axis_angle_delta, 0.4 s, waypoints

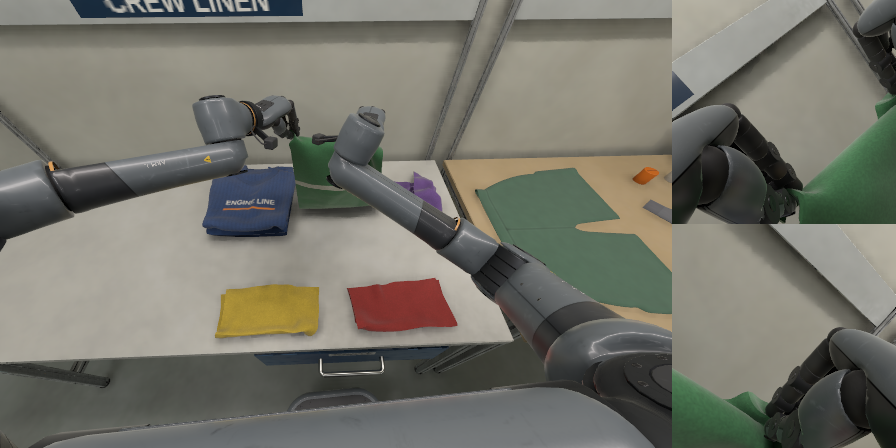R 699 -131 1153, 45 -15 -88, 82 -32 47, 0, tips 18 37 123, 24 51 125, 6 54 126, -13 48 121. L 709 54 1175, 40 -25 -88, -75 47 -47, 0, tips 12 -40 123, 24 -51 125, 6 -56 127, -13 -48 122. Base. Head -5 52. Camera 125 -6 1537, 61 -5 -79, -9 -100 0

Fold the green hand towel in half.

right position: -4.4 0.1 -1.4; rotation: 0.18 0.98 -0.04 2.0; thumb: 0.5 4.0 -2.2; index: -0.2 -2.7 -1.4; middle: 0.0 -1.5 -0.9; ring: 0.0 0.0 0.0
left position: -4.5 0.1 -1.4; rotation: 0.45 0.89 0.00 2.3; thumb: 1.1 -4.0 -2.3; index: -0.2 2.6 -1.4; middle: 0.0 1.7 -0.9; ring: 0.0 0.0 -0.1
base: 0.0 0.0 0.0
